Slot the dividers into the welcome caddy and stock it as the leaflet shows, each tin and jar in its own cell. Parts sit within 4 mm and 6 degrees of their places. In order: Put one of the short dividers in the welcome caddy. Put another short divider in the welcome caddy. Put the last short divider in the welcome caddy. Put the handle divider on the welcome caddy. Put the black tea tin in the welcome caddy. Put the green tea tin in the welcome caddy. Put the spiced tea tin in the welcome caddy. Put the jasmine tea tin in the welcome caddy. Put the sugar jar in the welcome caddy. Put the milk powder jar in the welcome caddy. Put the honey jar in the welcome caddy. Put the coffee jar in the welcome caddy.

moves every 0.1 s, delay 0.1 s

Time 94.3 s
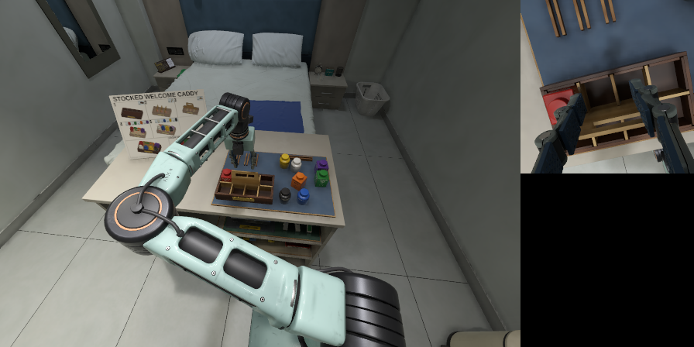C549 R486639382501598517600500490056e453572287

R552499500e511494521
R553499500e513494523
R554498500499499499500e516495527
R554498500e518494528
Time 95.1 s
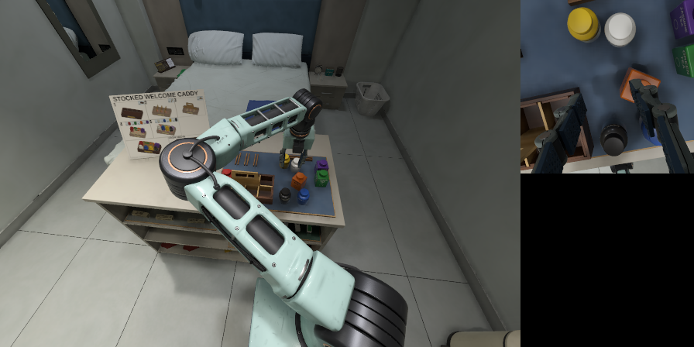C549 R533637382500599517600501493056e467566309

R553498500e530496529
R552499500500499500500e532497528
R548499500e531498525
R541500500
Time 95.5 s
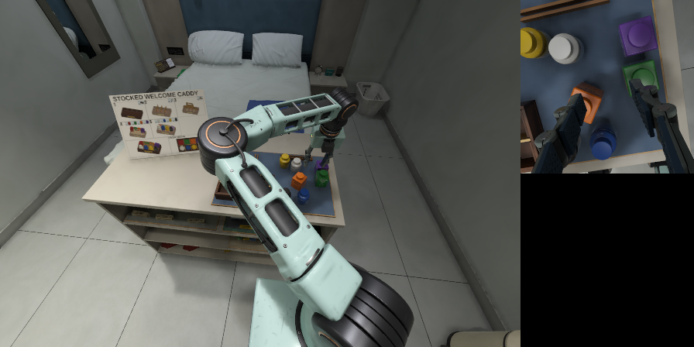C549 R556637382499599517600501495056e480564322

R526505500500500499500
R512510500
R503508500
hold
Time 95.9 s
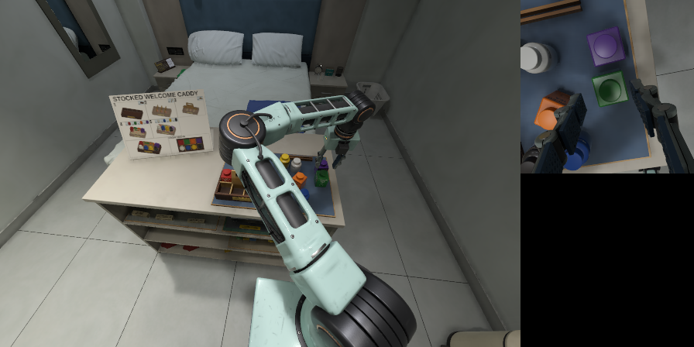C549 R566639382500599517600501495056e489564328

hold
hold
R500507500500500500488
R500515500
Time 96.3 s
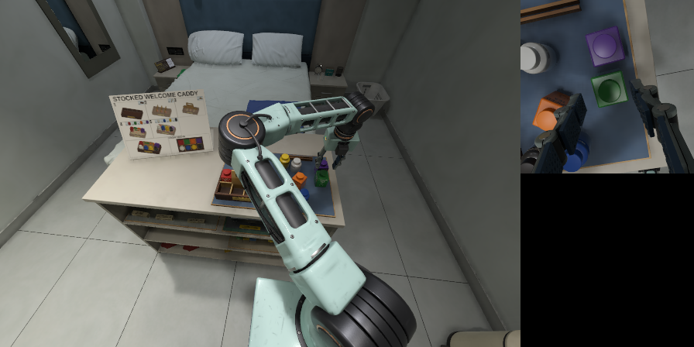C549 R566640382500599517600501495056e489564329

R500519500
R500519500e498511502
R500515500e498511502
R500511500
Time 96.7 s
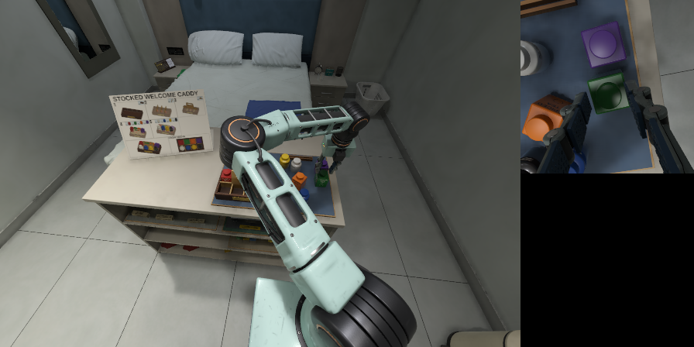C549 R566648382500599517600501495044e489568330

hold
R500501500
hold
R500500500500500499460
R500500500500500499460
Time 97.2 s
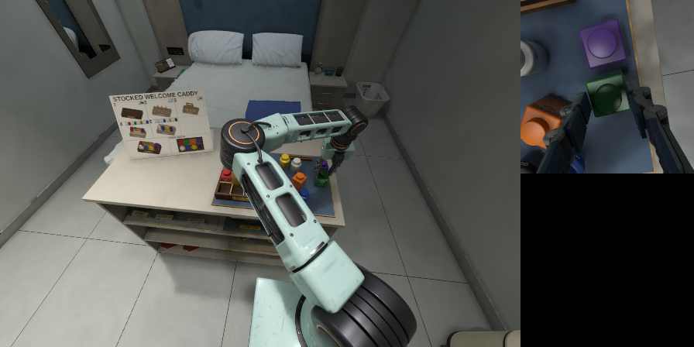C549 R566650382500599517600501495044e489570330

R500500500500500500460
R500500500500500500464
hold
hold
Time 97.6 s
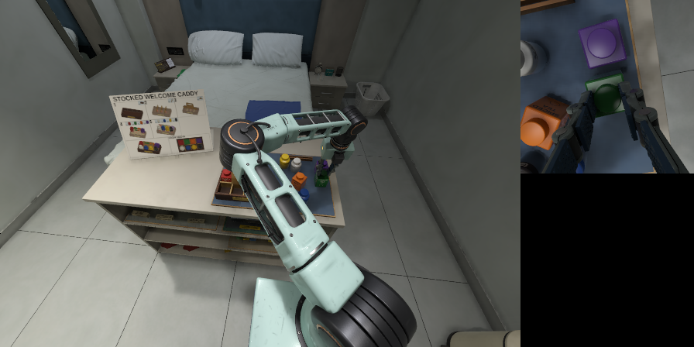C549 R566650382501599517600500495030e488570330

hold
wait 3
R500490500
R500479500
R500465500
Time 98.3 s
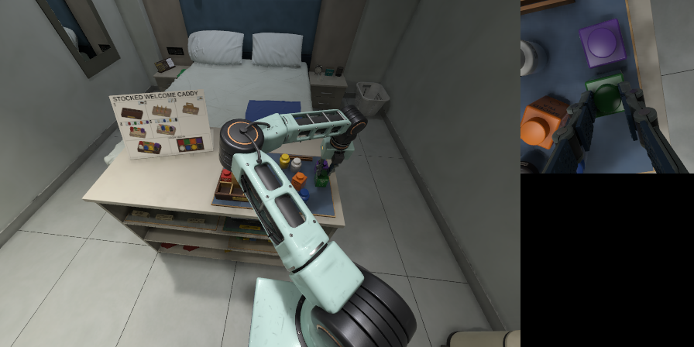C549 R566648382501599517600500495030e488569329

R500455501e502480495
R500450500e503481495
R498449500e503478493
R489451500e498478489
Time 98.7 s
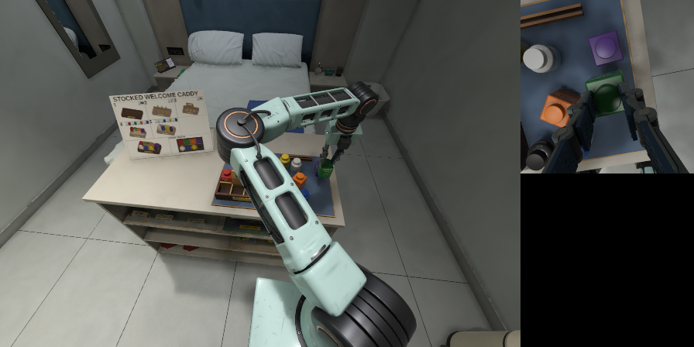C549 R566630382501599517600500495030e489561327

R479455501e491482485
R466468501500501500500e482490481
R455480500e475496478
R450491500500501500500e471502476
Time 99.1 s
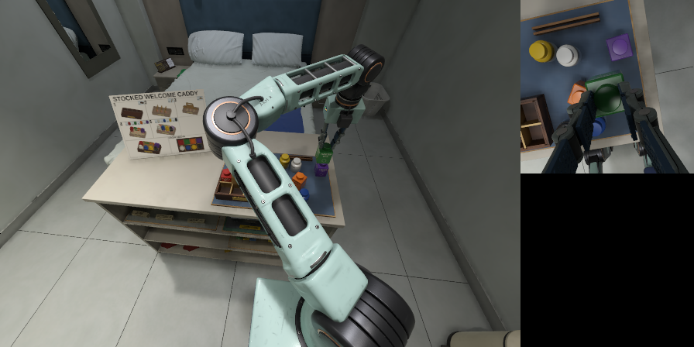C549 R557611382501599517600500494030e484553320

R447498500500501501500e471507476
R448501500
R449500500500501501500
R448499500
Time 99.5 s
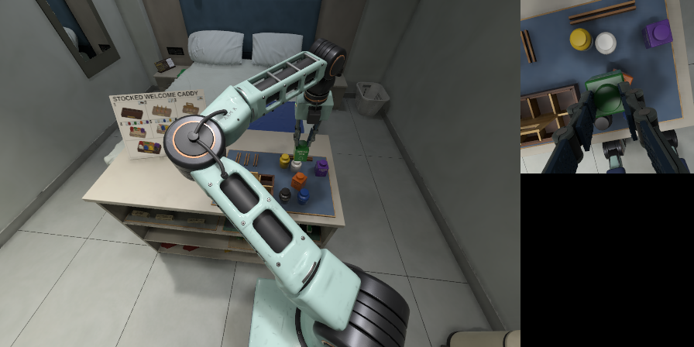C549 R534609382501599517600500493030e472555309

R447500500500501500500e480509477
R448500500e482511479
R448500500500501501500e484509480
R447500500e486507480
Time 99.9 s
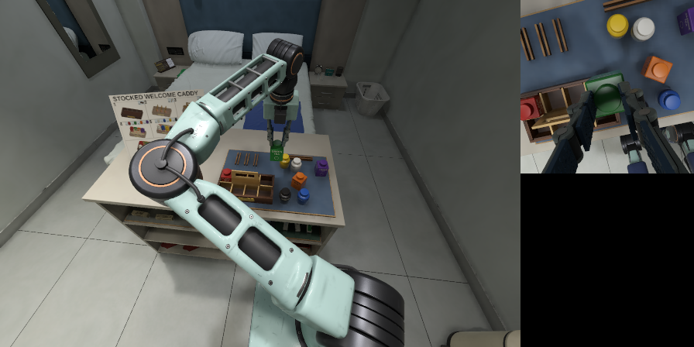C549 R512609382502599517600500491030e463559299

R449502500500501501500e489507483
R449509500e489511484
R453518500
R465532500
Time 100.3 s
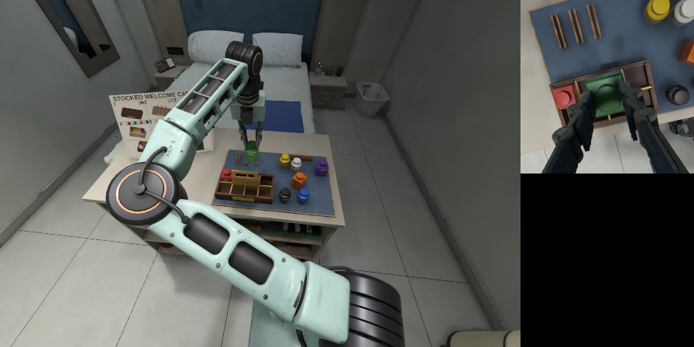C549 R489610382501599517599500490030e457563291

R478542500500501501500
R491544500e493523496
R497539500e494524497
R500529500e496516497
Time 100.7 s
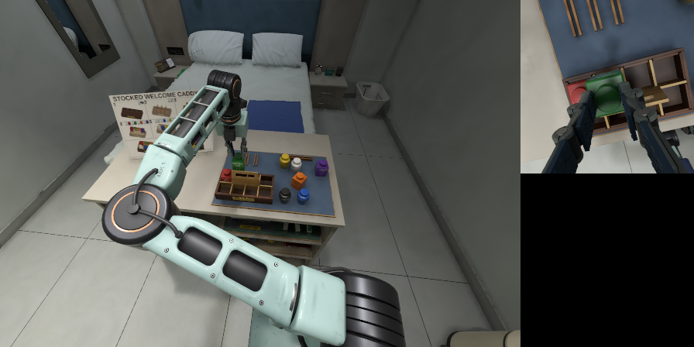C549 R478627382501599516599501489030e453572287

R500519499e498508498
R501508500e499505499
R501502500e500503501
hold
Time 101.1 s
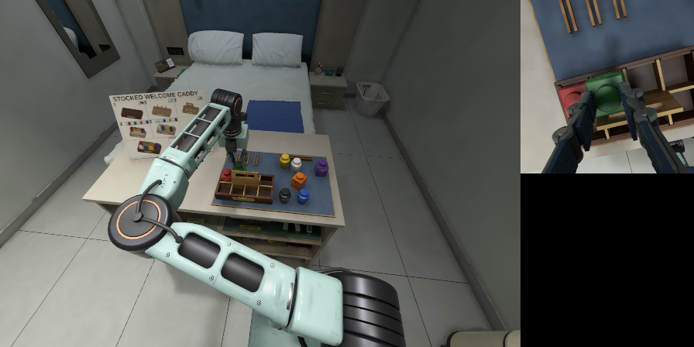C549 R478636382501599517599501489030e452577287

hold
R500500500
R500501498
R500503496
R499503496
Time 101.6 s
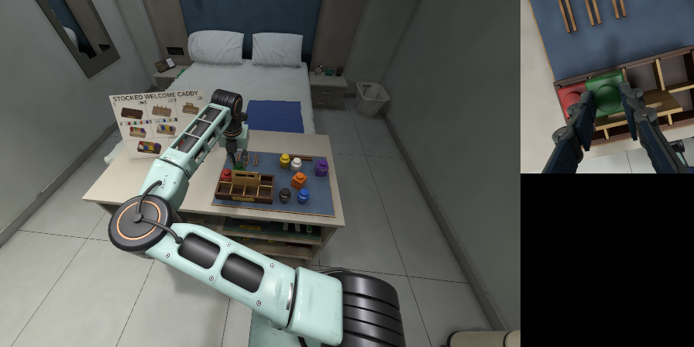C549 R478636382501599517599501489030e452577286

R499504497500500499500
R500504498
R500505499
R500505499
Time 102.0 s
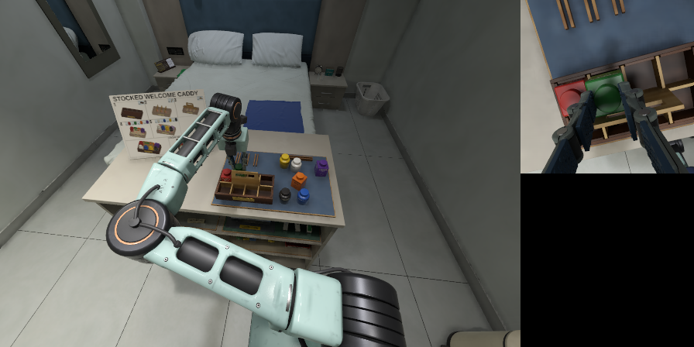C549 R478638381502599517599500489030e451578285

R500505500
R500504500
R500504500
R500505500
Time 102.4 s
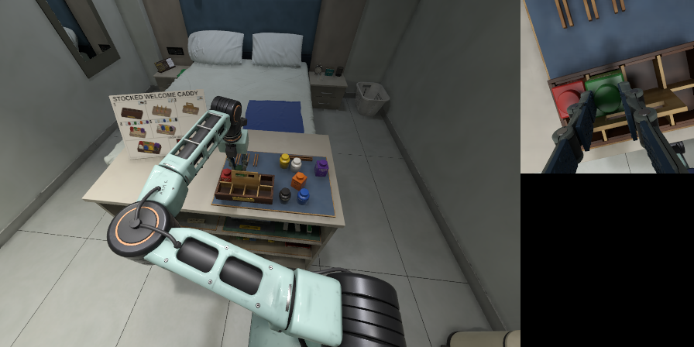C549 R478641380502599517599500489030e451579285

R500505500
R500505500
R500505500
R500505500
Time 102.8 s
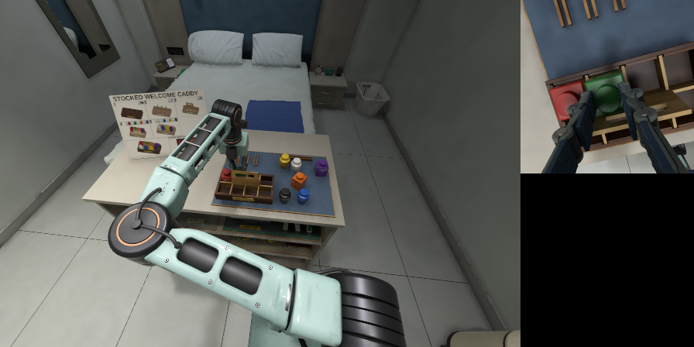C549 R478643380502599517599500489030e451580285

R500505500
R500505500
R500505500
R500504500
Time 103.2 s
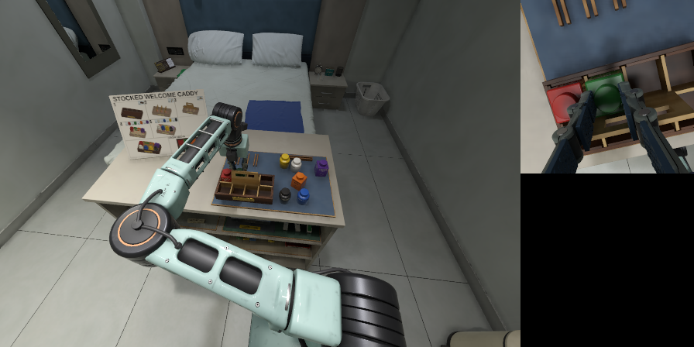C549 R478645381502599517599500489030e451581285

R500504500
R500505500
R500505500
hold
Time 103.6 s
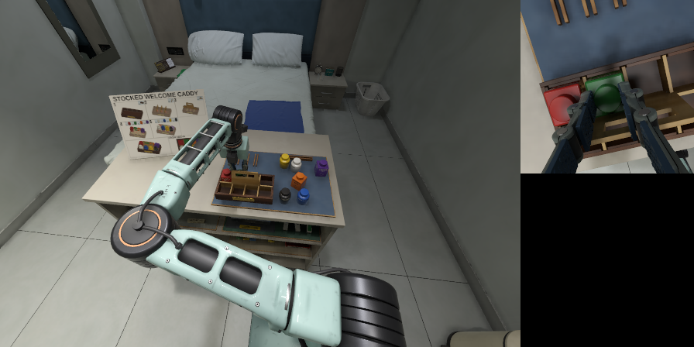C549 R478647381502599517599500489030e451582285

hold
R500500500500500500510
hold
hold
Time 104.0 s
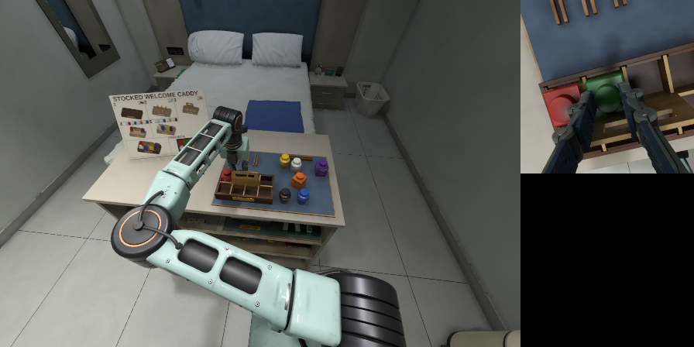C549 R478648381502599517599500489033e451582285

hold
hold
hold
R500491500
R502481500e501492501
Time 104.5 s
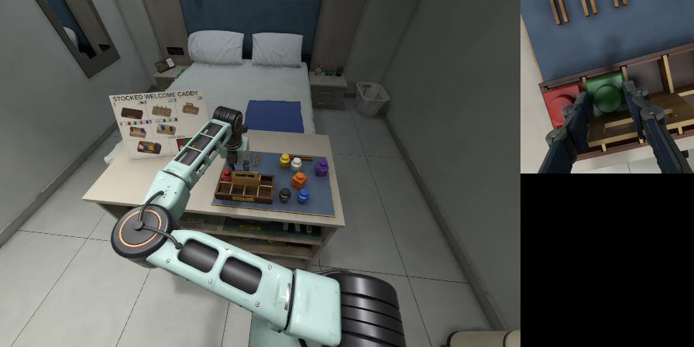C549 R478647380502599517599500489040e451582285

R513474499500503500500e503488505
R527474499500507500516e504487507
R540483499500511501500e506492513
R549495499500513500500e507498517
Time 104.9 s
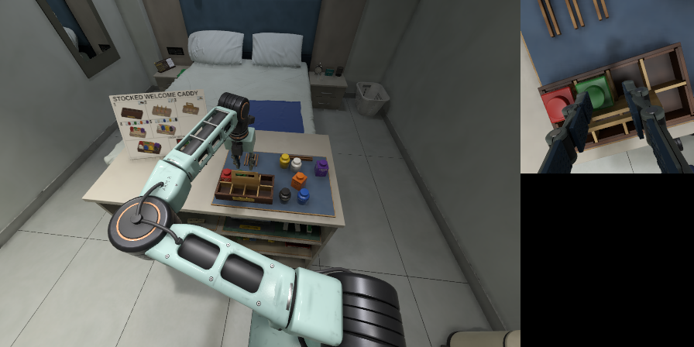C549 R486637380503598517598501482043e452578286

R553501498499514500500e508499519
R554500498500514500500e510500522
R552500498500514500500
R552500498500514499500
